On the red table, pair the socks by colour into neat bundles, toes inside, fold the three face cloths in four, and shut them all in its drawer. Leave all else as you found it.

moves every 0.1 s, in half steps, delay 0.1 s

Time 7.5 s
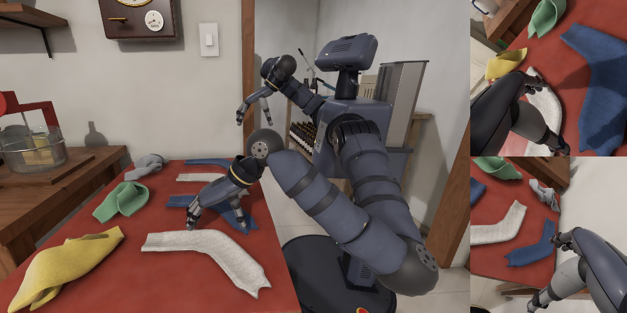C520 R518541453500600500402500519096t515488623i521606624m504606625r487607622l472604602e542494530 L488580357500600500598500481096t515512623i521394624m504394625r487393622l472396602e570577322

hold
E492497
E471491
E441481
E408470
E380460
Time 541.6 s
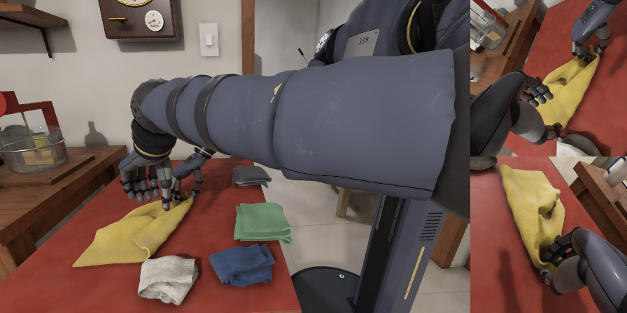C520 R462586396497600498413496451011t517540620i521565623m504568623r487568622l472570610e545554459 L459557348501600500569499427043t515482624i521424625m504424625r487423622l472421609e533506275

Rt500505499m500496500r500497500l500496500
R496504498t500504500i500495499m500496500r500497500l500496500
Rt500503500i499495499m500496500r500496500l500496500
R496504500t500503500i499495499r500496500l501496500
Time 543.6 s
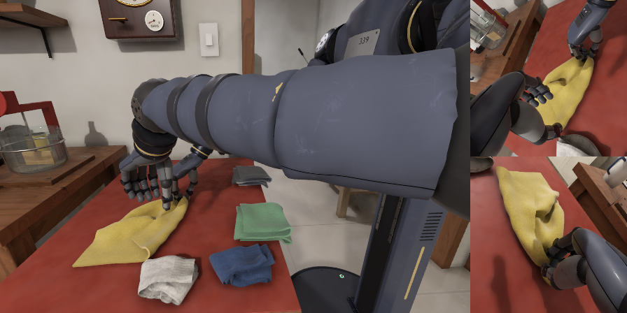C520 R460586395497600498413496451000t517545621i521560625m504557624r487556622l472558610e543553458 L460557348501600500569499427043t515482624i521424625m504424625r487423622l472421609e533506275

R500504500r500499500l500499500
Rm501498499
Ri499488496r500499500
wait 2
R500498500
R500488500m500497499e489490513
R498472500e479482523
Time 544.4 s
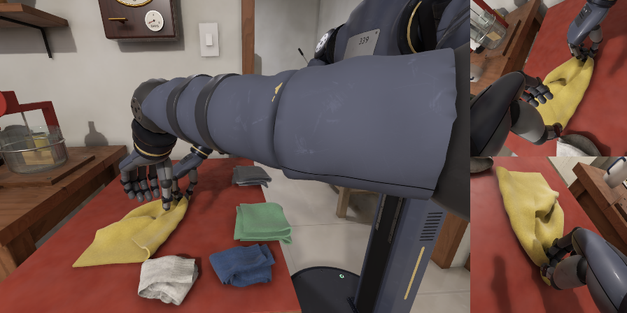C520 R460585395497600498413497451000t517545621i521560625m505556624r488554622l472556610e542552459 L459557348501600500569499427043t515482624i521424625m504424625r487423622l472421609e533506275

R498456502498500502500e479484519
R500444502498500504500t500511496l500499500
R500436500496500506500
R498434500496500506500r500499500
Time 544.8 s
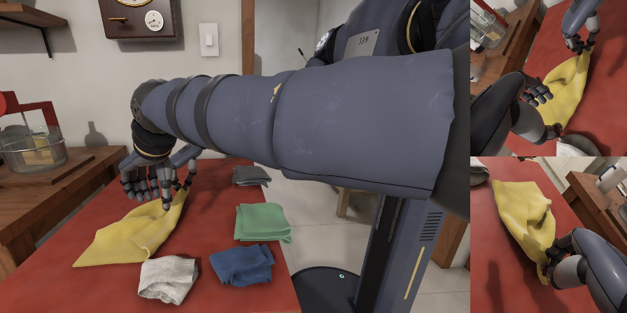C520 R459574395494600497413493452000t517546621i521561625m504554623r488554622l472556610e539550462 L459557348501600500569499427043t515482624i521424625m504424625r487423622l472421609e533506275

R496434500496500506500i499487496
R494434498495500510500t500511495i499486496m500499500l500499500
R494436496493502512500r500499500
R494436496493504512500i499486495m500498500
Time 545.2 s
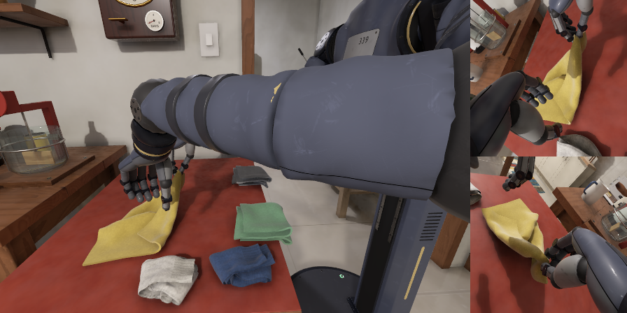C520 R458560395487599493413485453000t517546621i521560626m504553623r488553622l472555610e536548462 L459557348501600500569499427043t515482624i521424625m504424625r487423622l472421609e533506275

R494434496491504515500t500512495i499486495r500499500
R494436496493504514500l500499500
R494436496493504512500r500499500
R494436496493504512500i499485495
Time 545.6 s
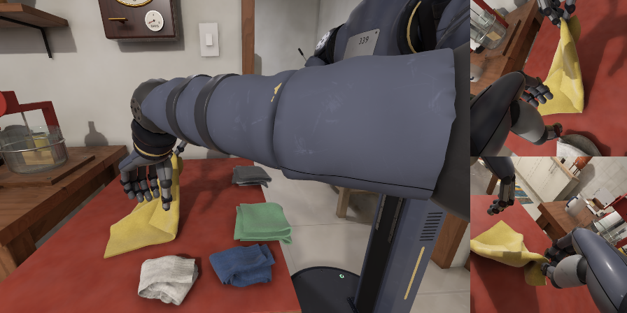C520 R456546393477597488414474456000t517546621i521560626m504552623r488552622l472554610e534547461 L459557348501600500569499427043t515482624i521424625m504424625r487423622l472421609e533506275

R494436496495504512500
R496442496495502512500
R496452496494502508500t500513495m500499500
R496466498496502506500
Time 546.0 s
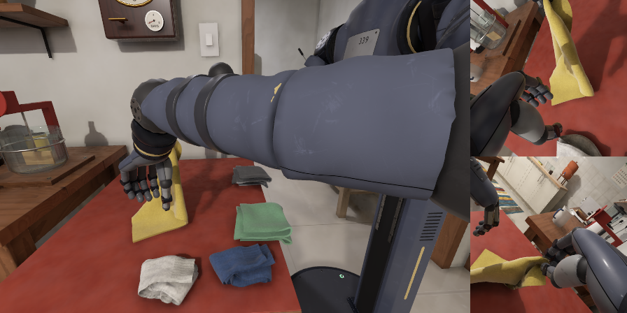C520 R455534393469594485415465459000t517546622i521560626m504552623r488552622l472554610e531545460 L459557348501600500569499427043t515482624i521424625m504424625r487423622l472421609e533506275

R498478498498502504500r500499500l501499500
R500490500i499484494m500498499
R500496500t501513494
Rr500499500l500499500
